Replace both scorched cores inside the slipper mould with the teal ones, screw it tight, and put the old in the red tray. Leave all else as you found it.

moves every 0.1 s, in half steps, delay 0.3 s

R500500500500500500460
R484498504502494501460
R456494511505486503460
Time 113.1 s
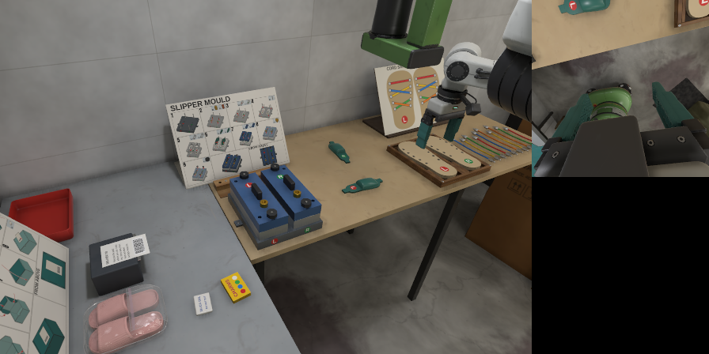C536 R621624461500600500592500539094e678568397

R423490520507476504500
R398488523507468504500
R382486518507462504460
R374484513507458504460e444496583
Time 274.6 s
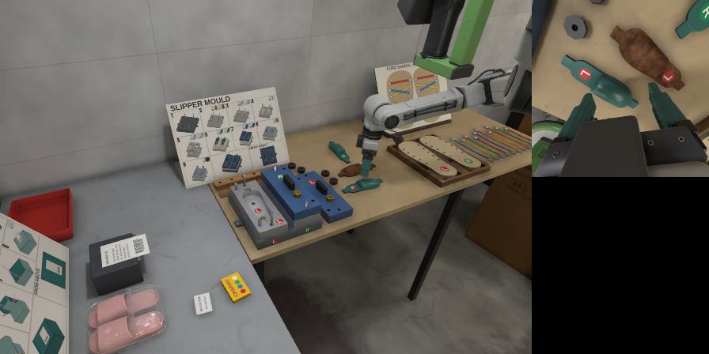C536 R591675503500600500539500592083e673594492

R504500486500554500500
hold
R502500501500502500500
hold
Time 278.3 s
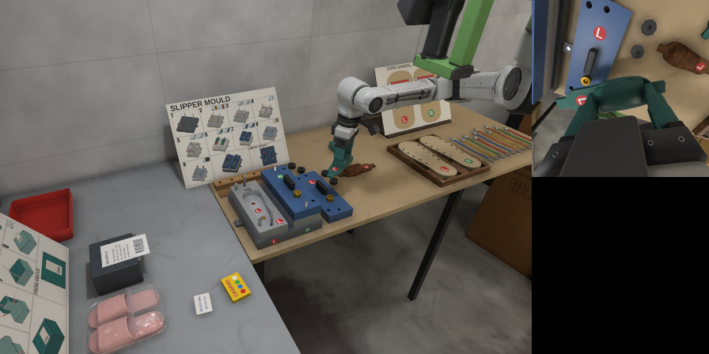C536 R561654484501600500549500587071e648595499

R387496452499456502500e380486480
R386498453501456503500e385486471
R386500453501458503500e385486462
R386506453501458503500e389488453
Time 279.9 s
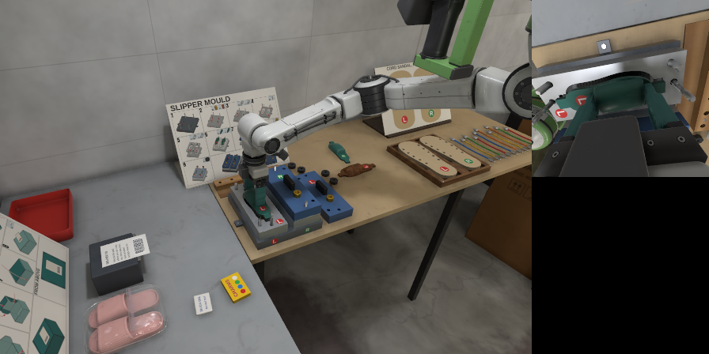C536 R492670456500600500457500591071e575593474

hold
R502496501
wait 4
R500502500
R500504500
R501508498
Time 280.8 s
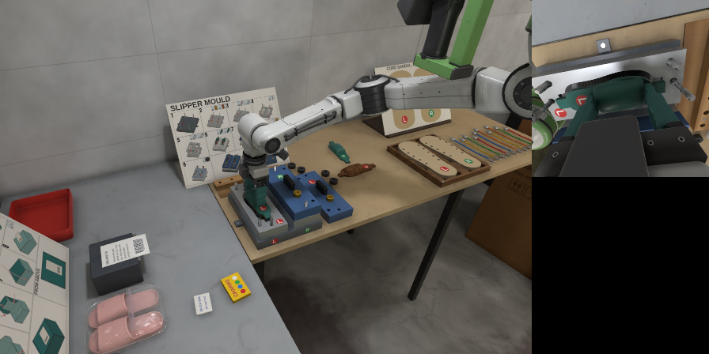C536 R493670456500600500458500591071e575593474

R500508500
R500508500
R500508500
R501506498
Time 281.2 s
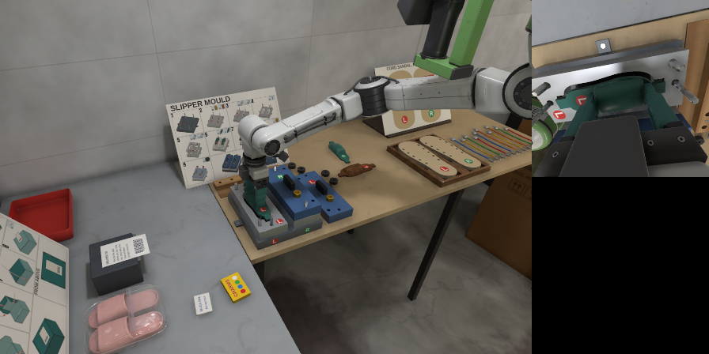C536 R493672456500600500458500591071e575594473

R500502500
hold
hold
hold
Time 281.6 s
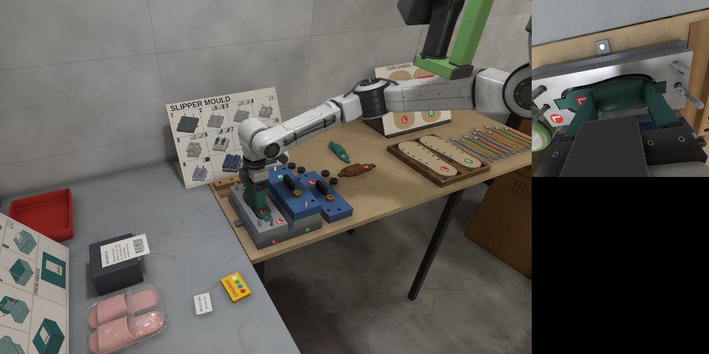C536 R492674456500600500458500591071e575595473

R501500498500500500512
hold
hold
hold
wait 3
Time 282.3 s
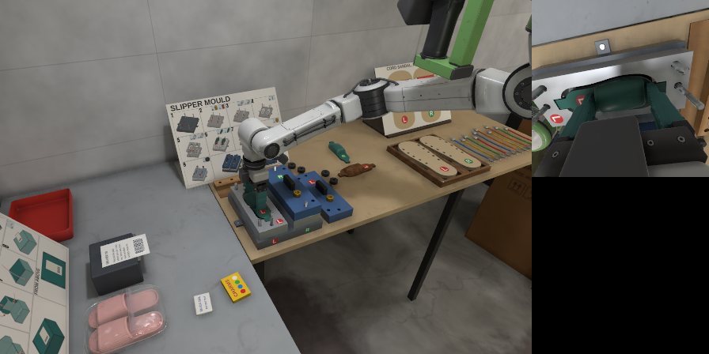C536 R492674456500600500458500591079e575595473

hold
R500478500
R502458501
R503446502500508500500e503470518
R509442505500518500500
R534440513500538500500
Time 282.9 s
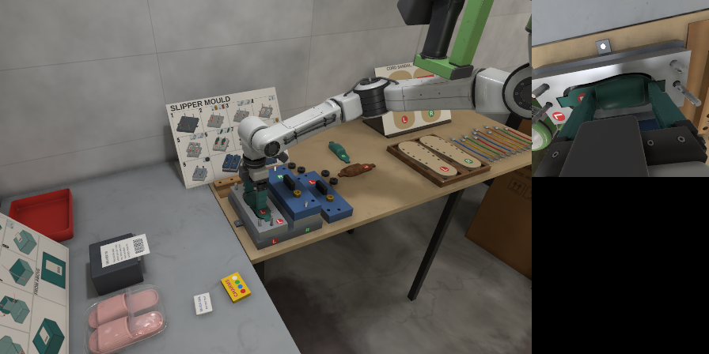C536 R492671456500600500458500591083e575595473

R564444526500556500460
R588460536500568500460e585502564
R604476541498574499460e598510563
R612490543498576499500e607520554
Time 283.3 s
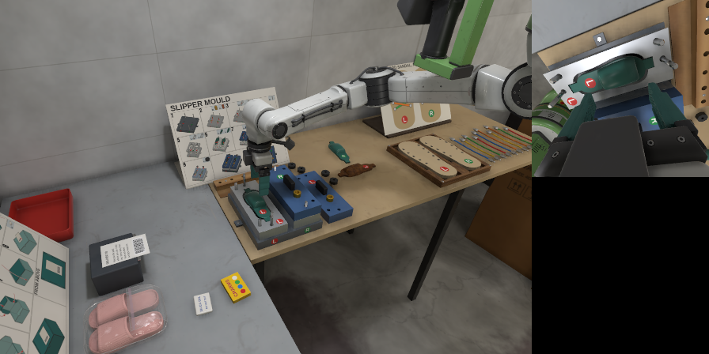C536 R498659458500600500477500597083e578590479

R613498544499576497460e610530542
R613506544499576497463e613534532
R612516543498576499500e615538522
R602534540500574500500e610546507
